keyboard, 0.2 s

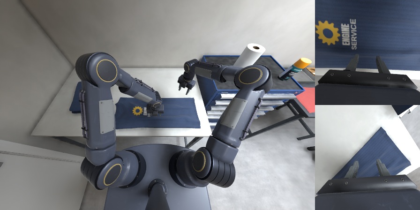R 198 618 522, 0 100 0, 77 1 -64, 54. L -14 685 359, 1 99 11, 100 -1 -3, 52. Base. Head 0 57. Camera 1587, 0 84 54, 100 0 0

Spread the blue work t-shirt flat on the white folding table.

L> d3 r3 s15 k2 q1
